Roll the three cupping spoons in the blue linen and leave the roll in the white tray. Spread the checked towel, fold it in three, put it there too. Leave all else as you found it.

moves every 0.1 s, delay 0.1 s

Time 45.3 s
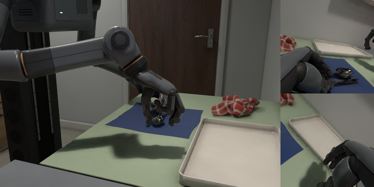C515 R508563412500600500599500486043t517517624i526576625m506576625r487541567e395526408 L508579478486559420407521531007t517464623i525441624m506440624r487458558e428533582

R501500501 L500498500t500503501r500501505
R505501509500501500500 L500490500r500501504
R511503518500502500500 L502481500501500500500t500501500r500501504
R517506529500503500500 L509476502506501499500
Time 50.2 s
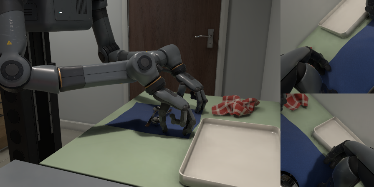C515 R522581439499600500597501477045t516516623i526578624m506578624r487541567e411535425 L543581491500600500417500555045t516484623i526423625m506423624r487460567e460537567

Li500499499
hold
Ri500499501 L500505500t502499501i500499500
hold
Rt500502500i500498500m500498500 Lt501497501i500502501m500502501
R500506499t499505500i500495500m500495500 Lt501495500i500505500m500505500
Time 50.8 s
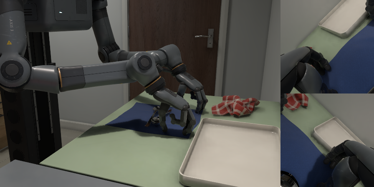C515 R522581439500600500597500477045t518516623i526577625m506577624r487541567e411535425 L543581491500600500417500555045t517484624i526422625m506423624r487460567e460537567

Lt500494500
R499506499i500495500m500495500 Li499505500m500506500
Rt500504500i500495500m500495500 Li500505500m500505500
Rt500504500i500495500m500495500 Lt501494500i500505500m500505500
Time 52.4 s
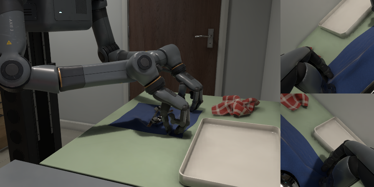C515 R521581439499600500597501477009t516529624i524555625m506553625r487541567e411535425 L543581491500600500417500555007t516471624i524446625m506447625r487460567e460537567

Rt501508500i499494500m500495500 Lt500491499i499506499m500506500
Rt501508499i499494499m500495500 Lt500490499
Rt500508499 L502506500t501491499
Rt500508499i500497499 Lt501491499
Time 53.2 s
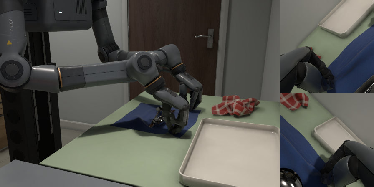C515 R522581439499600500597501477000t516536624i524548624m506547624r487541565e411535425 L543581490500600500417501555000t516462624i524450625m506454624r487460564e460537567

Rr500500497 Lr500500497
Rr500500497 Lr500500497
Lr500500497
Rr500500497 Lr500500497
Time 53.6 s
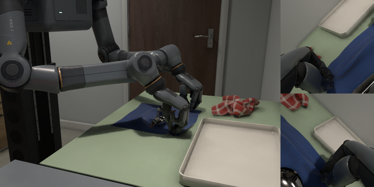C515 R522581439499600500597501477000t516537624i524548624m506547624r487541561e411535425 L543581490501600500417501555000t516462624i524450625m506454624r487460561e460537567

hold
Rr500501497 Lm500516489r500499497
hold
Rr500501498
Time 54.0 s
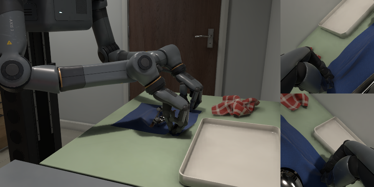C515 R522581439499600500597501477000t516537624i524548624m506547624r487541559e411535425 L543581490501600500417501555000t516462624i524450625m506454624r487459558e460537567

R498497499499499499500r500501498 L499497501500500499500r500499499
R495487500498498496500 L497487502499501497500
R494478501498497494500r500501499 L496478502498502495500r500499499
R493476502498497494500 L495475503498502495500
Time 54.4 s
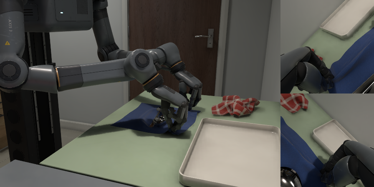C515 R520576439504600498598495480000t516537624i524548624m506547624r486542556e407535424 L542576491505600498417505556000t516462624i524450625m506454624r487458557e458538569

R495483502 L496483502499502496500
R499493501499500499500 L499493501
L501500500500500500500
hold
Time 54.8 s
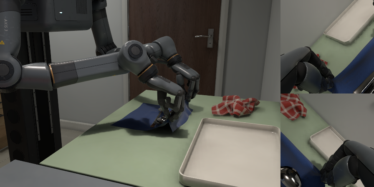C515 R519571440508600496598492481000t516537624i524548624m506547624r486543556e405535423 L542572492508600497419508557000t516462624i524449625m506454623r486458556e456537571

hold
hold
hold
hold
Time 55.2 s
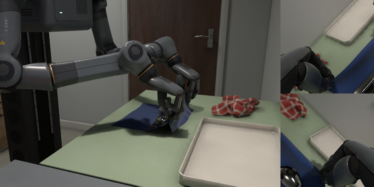C515 R519571440508600496598492481000t516537624i524548624m506547624r486543556e405535423 L541572492508600497418508557000t516462624i524449625m506454623r486458556e456537571

hold
hold
hold
hold
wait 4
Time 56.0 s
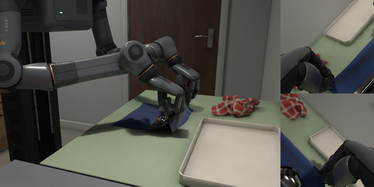C515 R519572440507600496598492481000t516537624i524548624m506547624r486543556e405535423 L542572492508600497418508557000t516462624i524449625m506455623r486458556e456537570

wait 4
R491496503499498497500 L491495504498501497500
R479492508497497493500 L480491509497502493500
R464494514495498489500 L465494515496502489500
R454500519494499487500 L454500519495502487500
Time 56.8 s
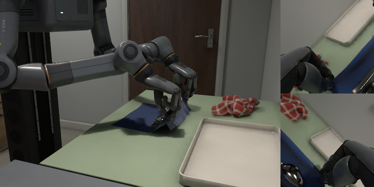C515 R514570442515599494597484484000t516537624i524548624m506547624r486543556e394535425 L536569494515599494420516558000t516462624i524449625m506455623r486458556e445537577

R454513519495499488500e441493518 L454513520495501488500
R460524517496499490500e448491522 L460525517496500490500
R471527512497500493500e463493521 L471526511498500493500
R482522508 L481521507499500496500
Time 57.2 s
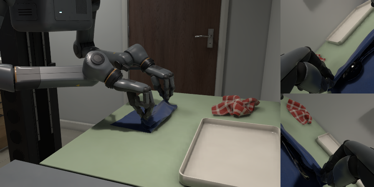C515 R496576450531594487594468486000t516537624i524548624m506547624r486543556e372532434 L518576502531594487425532558000t516462624i524449625m506455623r486458556e419531582

R492512504500500499500 L492512504
hold
R499502500 L500501500
hold
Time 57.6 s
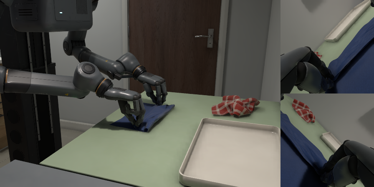C515 R493580451533593486593465486000t516537624i524548624m506547624r486543556e370531436 L515580503533593486426535558000t516462624i524449625m506455623r486458556e415530580

hold
hold
hold
Rt505534483i499484492m500487491r500500501 Lt505467483i498518491m500511492r500500501
Rt503515494i500500499m500502497r500499505 Lt502486493i500501498m500496498r500501505
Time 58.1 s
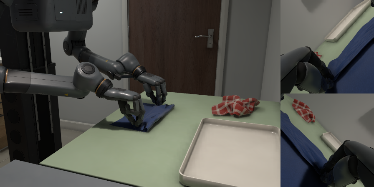C515 R492580451533593486593466486000t516537624i524548624m506547624r486543556e370531436 L515580503533593486426535558000t516462624i524449625m506455623r486458556e415530580

Rt501494499i501516501m500517501r500498508 Lt501507499i501487500m500483501
Rt501487500i502520500m500522501r500500507 Lt500515501i502483500m500479502r500503507
Rt500482501i502519500m500521501r500499505 Lt500519501i502483499m500478502r500501507
Rt500488501i501511500m500510500r500499504 Lt499512501i501490500m500488501
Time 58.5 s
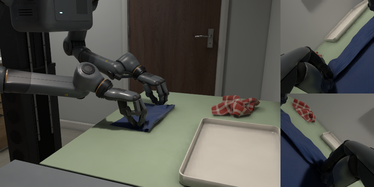C515 R492580451533593486593466486014t517533623i525563625m506564625r487542564e370531436 L515580503533593486426535558014t517468623i525436625m506438624r487460563e415530580

Rt500490501i500503500m500502500 Lt500508501i500497500m500496501
Rt500492501 Lt499507501m500501500
R498499501501500502500t500491501 L498499502501500503500
R494495502503501506500 L494496503502499506500t499507501
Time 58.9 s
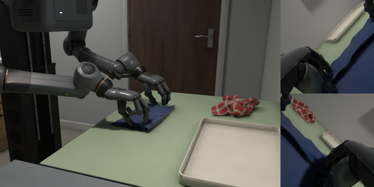C515 R493580451533593486593465486026t517528623i526570625m506570625r487540567e370531435 L515579503533593486426535558026t517473623i526430625m506430625r487459567e415530581

R490491504505502510500t499493501 L490492505504498510500t500506501
R486488506506502514500t500500501 L487488506505498515500t500499500
R485488506507502517500t500503500 L486487506506499517500t501497500
R486489506507501517500t500505500 L486489505507499517500
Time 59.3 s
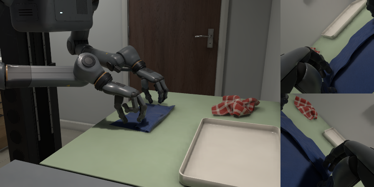C515 R487576453516599493597483482033t517520624i526569625m506569625r487540567e371531432 L509576506516599493420517557032t516479624i526431625m506431624r487459567e421529587

R489492505506500515500 L489492504506499515500t500497500
R492495503505500511500 L492495503505500511500
R496496502503500507500 L495497502503501507500t500499500
hold
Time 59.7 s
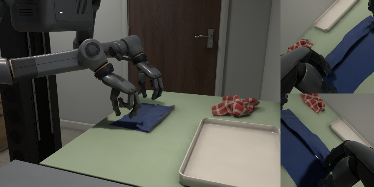C515 R482573455498600501598503481029t517524624i526569625m506569625r487540567e374532431 L505573508498600501418497557028t517476624i526431625m506431624r487459567e426531587

hold
hold
R500501500t500499500 L500501500
R499506503499501498500t500494500i500505500m500505500 L500506502500499499500t500506500i501494500m500494500
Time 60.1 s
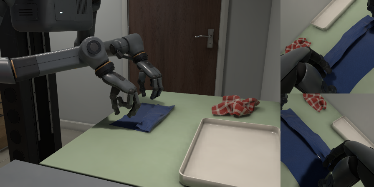C515 R482573456495600502598506481028t517525624i526569625m506569625r487540567e375532431 L504572508495600502418495558028t517475624i526431625m506431624r487459567e427531587

R498512506499502497500 L499512504499497497500t500507500i501493500m500493500
R497515507499502497500m500505500 L499515504499497496500
R498514506498502497500 L499514504499498497500
R499511504 L499511502499499498500
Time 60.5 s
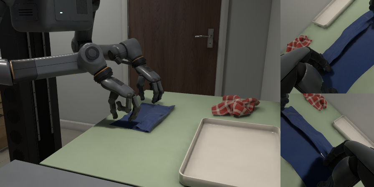C515 R481578458499600500598501478039t517519624i526574625m506574625r487540567e373532434 L504578509499600501416499555041t517482624i526424625m506424624r487459567e422529587

R500509502 L500508501
R500507500 L500506500
R500505500 L500505500
R500503500 L500503500
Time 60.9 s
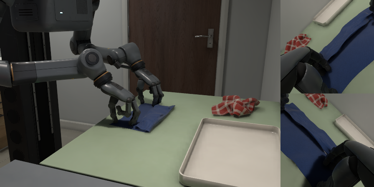C515 R481581459500600500597500478040t517519624i526574625m506575625r487540567e372532435 L504581510500600500416500555042t517482624i526424625m506424624r487459567e421529587

hold
hold
hold
L500503500501500501500
R499504499500500501500 L500504500
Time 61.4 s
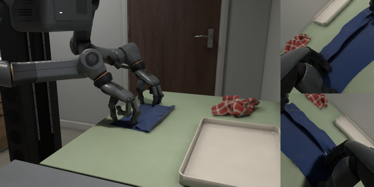C515 R481581459499600500597500478040t516519624i526574625m506575625r487540567e373532435 L504581510500600500416500554042t517482624i526424625m506424624r487459567e422529586

Rt501501500 Lt500501500
hold
hold
R500504500t500506500i500495500m500495500 Lt500495500i500505500m500505500
Rt500505500
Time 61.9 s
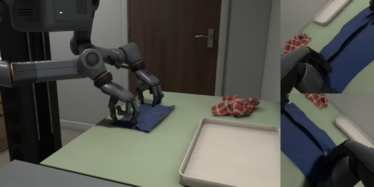C515 R481581459499600500597501478039t517519624i526574625m506574625r487540567e373532435 L504581510500600501416499554041t517482624i526424625m506425624r487459567e422530586

Rt500505500m500495500
Rt500505500i500495500m500495500 L500505500t500495500i500505500m500505500
Ri500495500m500495500 Li500505500m500505500
Rt500505500i499495500m500495500 Lt501495500i500505500
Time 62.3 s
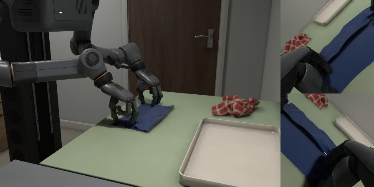C515 R481581459499600500597501478028t516524624i525569625m506567625r487540567e373533435 L504581509500600501416499554032t516479624i526430625m506431624r487459567e422530586

Rt501505500i499494500m500495500 L500504501t501494500i499505500m500505500
R500505499t501505500i499494500m500495500 Lt501494500i499506500m500505500
Rt501505500i499494500m500495500 Lt501494500
Rt500505500i499493500m500495500 Lt500494500i499506500m500505500
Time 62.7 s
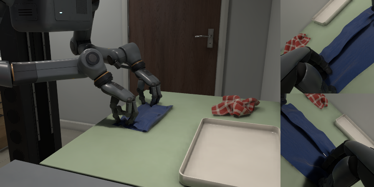C515 R481581459499600500597501478018t517528624i525564625m506561625r487540567e373533435 L504581509500600500416499555022t516475624i525434625m506437624r487459567e422530586

R498504499t500505500i499492499m500495500 Lt500494499i499507499m500505500
Rt500505500i499491499m500495500 Lt500493499i499507499m500505500
R499505499500500501500t500505500i499491499m500494500 Lt501494499i499507499m500505500
Rt500506500m500494500 Lm500505500
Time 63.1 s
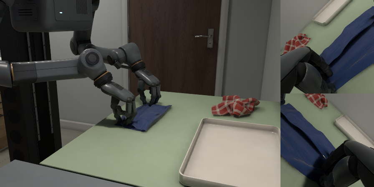C515 R481581459499600500597501478006t517533624i524556625m506555625r487540567e373532435 L504581509500600500416500555010t516469623i525441624m506443624r487459567e422530586

Rt500506500i499494500m500494500 Lt500496500i500504500m500505500
Rt500506499i499494499m500494499 L501505500i500504500m500505500
Rt500507500 Lt500496500i500504500m500505500
Rt501511497i500494498m500495498r500500499 Lt500496500i500505500m500505500
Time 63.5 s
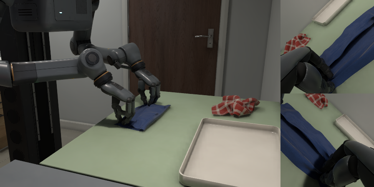C515 R481581459499600500597501478000t516536625i524552625m506551625r487540567e373532435 L504581509500600500416500554003t516466623i524445625m506448625r487459567e422530586

R499504499t503525490i499487495m500488494r500500497 L500504501t500495500i500505500m500504500
Rt506539480i498478490m500481488 Lt500495500i500505499m500503500
Rt506541478i498477489m500479487r500500497 Lt500495500i500505499
Ri498477489r500500497 L500505501t500493500
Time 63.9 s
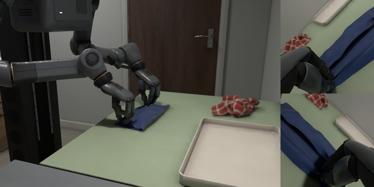C515 R481581459499600500597501478000t516537624i524551625m506550625r487540564e373532435 L504581509500600501416500554000t516464624i524449625m506451625r487459567e422530586

R500505499r500500497 Lt501490497i500505498m500505498r500500499
Rr500500497 Lt503475490i499513494m500512493r500500497
Rr500500497 L501505501t505463480i498521490m500518488
L501504501t506460478i498522489m500519487r500500497
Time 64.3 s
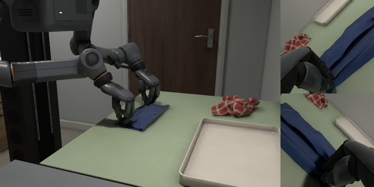C515 R481581459499600500597501478000t515538624i524551625m506550625r487540560e373532435 L504581510500600501416499554000t516462624i524449625m506452625r487459565e422530586

Rr500501497 Lm500518488r500500497
Lt506462479r500500497
Lr500500497
Rr500501499 Lr500500497
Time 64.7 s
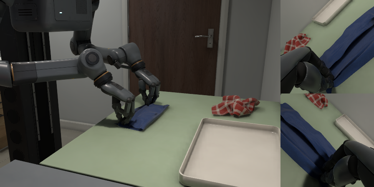C515 R481581459499600500597501478000t515538624i524551625m506550625r487541558e373532435 L504581509500600501416499554000t516460624i524450625m506452625r487459561e422530586

hold
R501502498501500502500r500501499 L502501500501500502500r500499497
R504497496502500504500r500501499 L505496499502500504500
R510489494502501506500m500480487 L509489498502500506500
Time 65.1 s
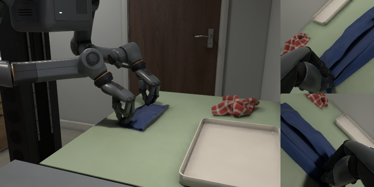C515 R481580458496600502597504478000t515538624i524550625m506550625r486542557e374533435 L504580509497600502416496554000t516459623i524450625m506454624r487459558e424531586

R514480493503501508500 L513481496503500509500r500499499
R513479494504500509500 L512479496504501509500
R510484496503500507500 L509483496503501507500r500499499
R506489497501500504500 L505490498502500504500
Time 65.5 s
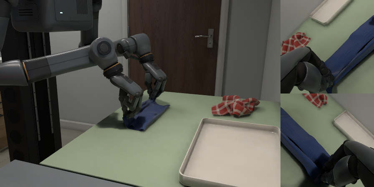C515 R487573456485599507596516477000t515538624i524550625m506550625r486543556e385536434 L509572508485599506418484554000t516458623i524450625m506454624r486458557e435535582

hold
L500499500
hold
hold
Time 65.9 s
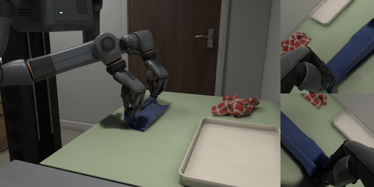C515 R487571456484598506596517477000t515538624i524550625m506550625r486543556e386537434 L509571508484598507418483554000t516458623i524450625m506454624r486457556e436535581

hold
hold
hold
hold
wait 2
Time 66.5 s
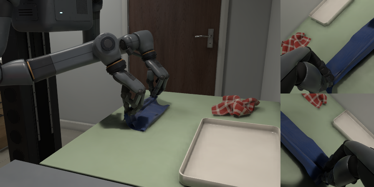C515 R487571456484598506596517477000t515538624i524549625m506550625r486543556e386537434 L509571508484598507418483554000t516458623i524450625m506454624r486457556e436535581

hold
hold
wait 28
R505498498502500504500 L505498498501500503500
R511496495503500507500 L511496496503500507500
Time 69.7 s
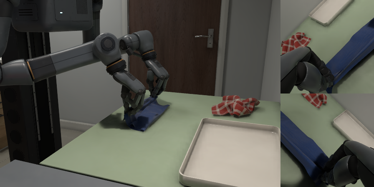C515 R487571455482598508595519478000t515538624i524549625m506550625r486543556e388537434 L510571507482598508418481554000t516458623i524450625m506454624r486457556e438535580

R518495492505500511500 L518495493505500512500
R523495490506500515500 L523495490506500515500
R526497489506500516500 L526497489506500516500t506467481
R527500489507500516500 L527500488506501516500
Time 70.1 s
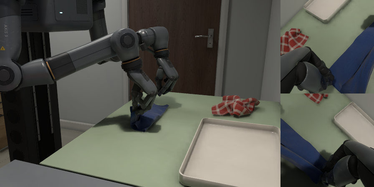C515 R495569452466593515591537480000t515538624i524549625m506550625r486543556e401538434 L517569504465593515423463552000t516456622i524450625m506455623r486457556e451538572

R528504489507500516500e551491493 L528504488507501516500
R529509489506500516500e551484485 L529509487507500516500t502495498i500503498m500498499r500500501
R532517487506500516500e550479484 L531517486506500515500r500501503
R532523486506500514500e548476486 L531523486506500514500t502491497i500505497m500500498r500501504e544480475
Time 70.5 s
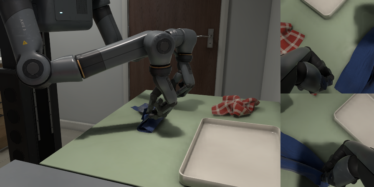C515 R508573447441577525576563486000t515539624i524550625m506550625r486543556e429532429 L531573498442577525437437546000t517456622i524448625m506453623r486458557e476533554

R524522489504500510500e536481492 L524523490504500510500t504476488i499515493m500509493r500500499e537480485
R514518493502500505500 L515518496502499505500t503480490i499513494m500508495
R506510498501500501500 L506510500501499502500t502489495i499509497m500503498
Lt500498499i500504499m500499501r500499498
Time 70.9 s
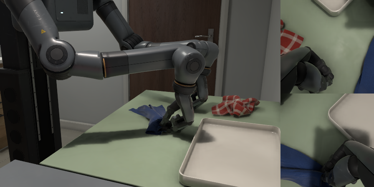C515 R515580443433569528569572489000t515538624i524550625m506549625r486543556e440526427 L538580495433569528445428543000t517454622i524447625m506453623r486458557e486527549

Lt500503500i500501500m500497502r500499498
R499501499 L500501500r500500501
Lm500497501r500501503
Lr500502504
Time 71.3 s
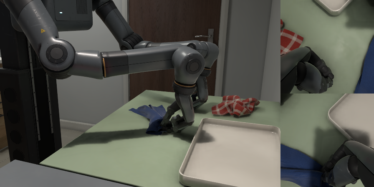C515 R515580443434570528570571489000t515538624i524550625m506549625r486543556e441526427 L538580495433569528444429543000t517458622i524447625m506452623r486457556e487527548

Lr500501504
Lt500501500
hold
hold
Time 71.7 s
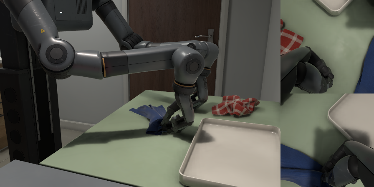C515 R515580443434570528570571489000t515538624i524550625m506549625r486543556e440526427 L538580495433569528444429543000t517458622i524447625m506452623r487458561e487527548

hold
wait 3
R500501500
hold
hold
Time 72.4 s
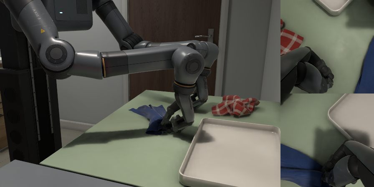C515 R515580443434570528570571489000t515538624i524550625m506549625r486543556e440526427 L538580495433569528444429543000t517458622i524447625m506452623r487458561e487527548

hold
hold
hold
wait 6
Lm500496502
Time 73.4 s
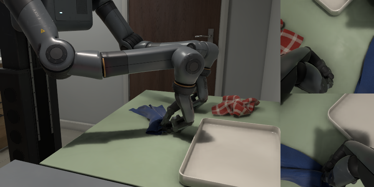C515 R515580443434570528570571489000t515538624i524550625m506549625r486543556e440526427 L538580495433569528444429543000t517458622i524447625m506452623r487458561e487527548

hold
hold
Li500502499
hold
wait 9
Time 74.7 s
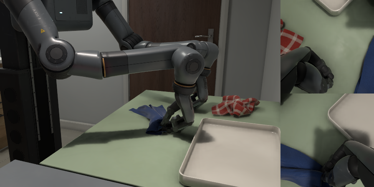C515 R515580443434570528570571489000t515538624i524550625m506549625r486543556e440526427 L538580496433569528444429543000t517459622i524447625m506451623r487458561e487527548

hold
hold
hold
hold
hold
Lm500497501
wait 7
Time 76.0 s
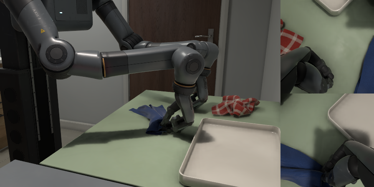C515 R515580443434570528570571489000t515538624i524550625m506548625r486543556e440526427 L538580495433569528444429543000t517459622i524447625m506452623r487458561e487527548

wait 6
L499494500500499497500t500501500i500501500m500496502r500501501
L498487501499498493500t500509501i501492501m500487503r500501503
L495480501498497489500t500520501i502482501m500484501r500501505
L490476502498495486500t500523500i502480500m500480500r500501505
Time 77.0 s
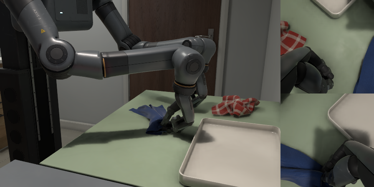C515 R515580443434570528570571489000t515538624i524550625m506548625r486543556e440526427 L537575496440576525436436542009t517466623i525441626m506441625r487459563e483530552

L481478503498494484500t500517500i502484499m500483499
L473484503498493484500i501491499m500489500
L465490503497493485500
L458495503497493486500t500500501
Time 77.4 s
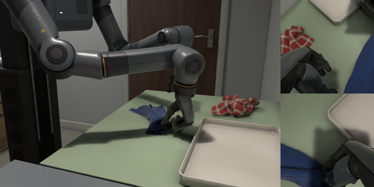C515 R515580443434570528570571489000t515538624i524550625m506548625r486543556e441526427 L527568497459589517419455537042t517483623i526425625m506424625r487460567e468536562

L455498504497492486500
L455498504497492485500
L455499504497492485500
L457499503497493487500t500499500i500501500m500501500e459494526
